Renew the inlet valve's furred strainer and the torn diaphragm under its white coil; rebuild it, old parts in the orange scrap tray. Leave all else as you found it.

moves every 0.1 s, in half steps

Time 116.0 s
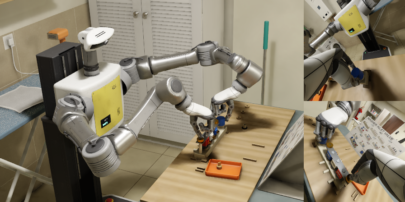C525 R535712623504600500600496501000t517541634i518560635m506547580r489543572e446695566 L558721671496600499600504505018t515473634i516427635m507452568r488453560e554676749

Lt497493499i501506499m500500502r500501502
Lt498495499i500504499m500500501r500500501
L499500503500496500500t499498500i500501500m500500499r500499499
Rt500499500 L499500503500486500500t500500499i500499500
L499500503500462500500t500501500
L499500503500438500500i500499500e500488559
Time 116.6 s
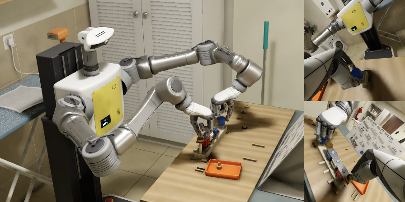C525 R535712623504600501600496501000t517541635i518560635m506547580r489543572e446695566 L558721671496600500598504517020t514475634i516426635m507452568r488453560e554676752

L499498503500416500500t500501500i500499500
L499498503498400501500t499503500i500496500m500500502r500501502e487472600
Rt500500499 L499498503497392499500t499504500i500495500m500501506r500502505
L499496503497392499500m500500506r500501506
L496496502497396499500m500500507r501501506e464444577
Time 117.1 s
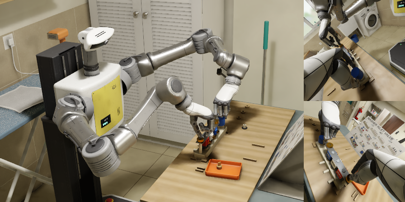C525 R535712623504600500600496501000t517541634i518560635m506547580r489543572e446695566 L559721672498600499552502586026t514478634i516421635m507453573r489455565e550667776

L498498501497400499500i500499500m500500506r501501505
L496496502495408498500m500501505r500502504e460426533
L494498501495414498500m500500502r500501503
L494496501497418499500m500500502e479458503
Rt500500501 L496500500497416499500m500500501
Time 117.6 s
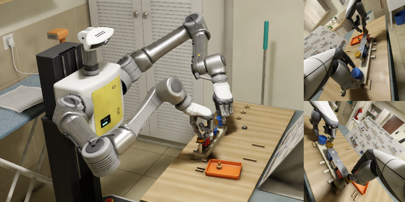C525 R535712623504600500600496501000t517541634i518560635m506547580r489543572e446695566 L558721672500600498473503596027t514479634i516420635m507453579r489457571e542652784

L497498499497412499500e504492474
L497500499499404498500
L497498499499396498500e508476422
L497498499501392497500
L497498499501392497500e495462384
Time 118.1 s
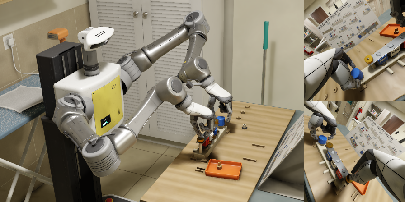C525 R535712623504600500600496501000t517541635i518560635m506547580r489543572e446695566 L558721672502600498409503542026t514479634i516420635m507453580r489457571e543647771

Rt500499500 L499498498501392497500
L500498500504392498500e484468374
L498498501504402498500
L496496502504418498500
L496498502504442498500
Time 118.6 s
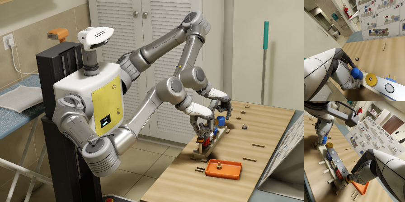C525 R535712623504600501600496501000t517541634i518560635m506547580r489543572e447695567 L558721672503600500409503458026t514479634i516420635m507453580r489457571e539640745

L498498501504462498500
L498500501502482499500
hold
hold
Lt500499500i500501500
L499498503500502500500t501495500i500505500
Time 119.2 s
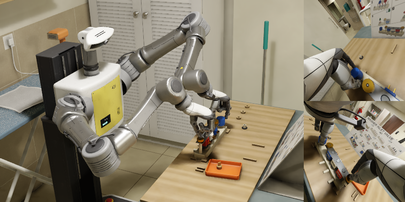C525 R535712623504600500600496501000t517541634i518560635m506547580r489543572e446695566 L558721672504600502418504443026t514479634i516420635m507453580r489457571e538640739

L499498503500504500500
L499498503500506500500t501495500i500505500
L500498500500508500500t501496500i500505500
L500498500500514500500t501496500i500505500
L499500503500522500500t500501500i500505500
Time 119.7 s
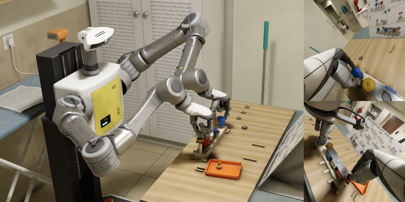C525 R535712623504600501600496501000t517541634i518560635m506547580r489543572e446695566 L558721671504600502414504449017t515473634i517426636m507453580r489457571e539640741

L499500503500530500500t500497499i500504499e504500524
L499500503500546500500t501491498i501509498m500500497r500500498
Rt500498500 L498498501500560500500t501485496i502513496r500500497
L499498503500576500500t501486497i502514496m500500496r500500497
Rt500498501 L499498503498588501500t501486497i502515496m500500497r500500497e515526594
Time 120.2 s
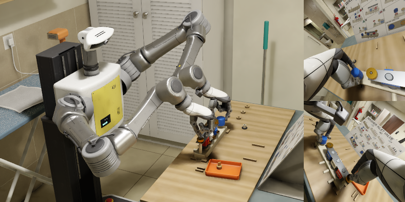C525 R535712623504600501600496501000t517541634i518560635m506547580r489543572e446695566 L558721671504600501400504491015t515472634i517428635m507453577r489457568e541642753

L499498503498594501500t501486497i502514496m500500497r500500497
L499498503498594501500t501485496m500500497r500500497
L501498502498592501500t501485496m500500497r500500497e505536596
L501498502498594501500t501485496m500500497r500499497
L501498502498594501500t501486496m500500497r500499497
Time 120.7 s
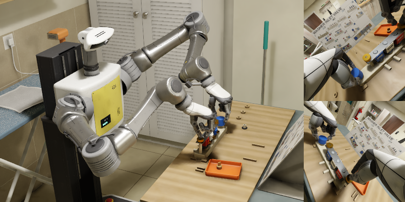C525 R535712623504600500600496501000t517541635i518560635m506547580r489543572e446695566 L558721672503600499426503567015t515472634i517429635m507453572r489456564e542649777

L501498502498592501500t501486496m500500497e492510547
L501498502496588502500t501486496m500499497r500499498
L501498502496582502500t501486497
L503498501498580501500t501486497m500499499r500499499e520540500
L502498499500582500500t501486497r500499499e539576489
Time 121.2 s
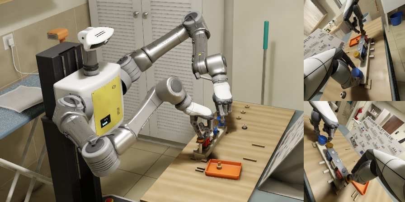C525 R535712623504600500600496501000t517541635i518560635m506547580r489543572e446695566 L558721672501600497486504599015t515472634i517428635m507452568r489455561e542653784

L503498501501586502500t501486497
L500498500500590504500t501486497
L499498498500592504500t500486496
L499498498501594502500t501486496
Rt500498500 L499498498501594502500t501486496e526542406
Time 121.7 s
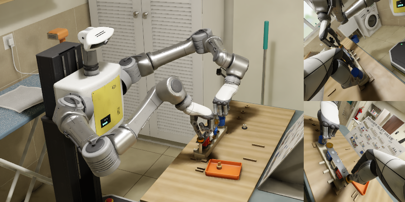C525 R535712623504600500600496501000t517541635i518560635m506547580r489543572e446695566 L558721672498600497566504575015t515471634i517428635m507452568r489454560e552670773

L499498498501594502500t501486497
L497498499503588501500t501487497e512526399
L497498499503574501500t501487497
L497498499503556501500t501487497
L497498499503538501500t501486497e499506448
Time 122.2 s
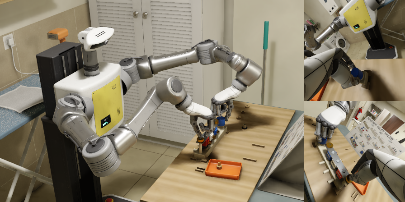C525 R535712623504600500600496501000t517540634i518560635m506547580r489543572e446695567 L558721672496600498599504515015t515471634i517428635m507452568r489454560e555676753

L497498499503522501500t501486497
L497498499502510499500t501486497
Lt501486496
Lt501486496
Lt501486496
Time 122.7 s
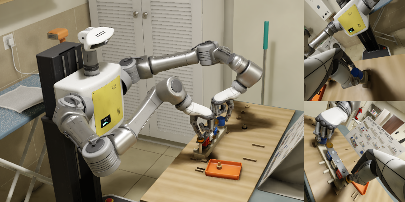C525 R535712623504600500600496501000t517540634i518560635m506547580r489543572e446695566 L558721672496600500600504505015t515471634i517428635m507452568r489454560e554676749

L497498499501498502500t500492498i501508498
L497498499501494502500t500499500i500501500
L497498499500480500500t500501500i500499500
L497498499500456500500
Rt500499500 L498498501500430500500i500499500e497486569
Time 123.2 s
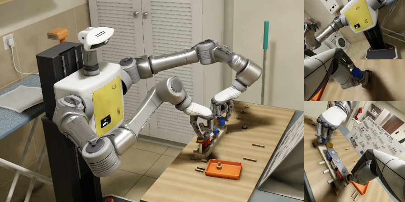C525 R535712623504600501600496501000t517541634i518560635m506547580r489543572e446695566 L558721671496600499596504527019t515473634i517426635m507452568r489454560e554675753

Rt500499501 L499498503498410501500t500501500i500499500
L497498503498398501500t499504500i500496500e484470603
L497498503498392501500t499506500i500494500m500501505r500502505
L497496503497392499500m500502508r500503507e468450591
Rt500499500 L498498501497394499500t500502500i500498500m500502508r500502508
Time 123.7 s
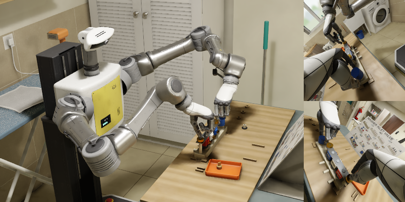C525 R535712623504600500600496501000t517541635i518560635m506547580r489543572e446695566 L559721672499600498539502592027t514479634i517420636m507453574r489456566e550666777

L498498501496400500500m500500507r500501506e458428549
L496496500496410500500r500500504
L494496501497418499500
L494498501497416499500i499500500m500500501e484464498
L496500502497412499500
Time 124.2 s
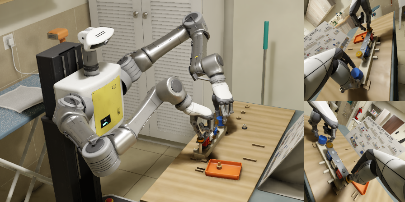C525 R535712623504600500600496501000t517541634i518560635m506547580r489543572e446695566 L558721672501600497462503593027t514479634i516420636m507453580r489457571e542651784

L497498499497408499500
L499500498499402498500e510488443
L499498498499396498500
L499498498501390497500e501464393
L497498499501390497500
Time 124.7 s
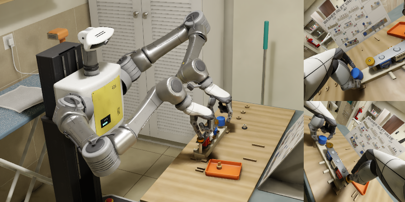C525 R535712623504600500600496501000t517541634i518560635m506547580r489543572e446695566 L558721672503600498404503528027t514479634i516420636m507453580r489457571e543646769

L499498498503390497500e485462371
L500496500504394498500
L498496501504408498500
L496498502504426498500
L498498501504448498500
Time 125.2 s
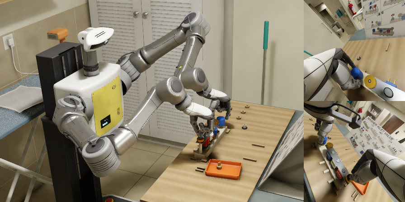C525 R535712623504600500600496501000t517541634i518560635m506547580r489543572e447695567 L558721672503600501413503452027t514479634i516420636m507453580r489457571e539640744

L498498501502468499500e491496460
L499498503502484499500
hold
hold
Li500501500
Lt500496500i500505500
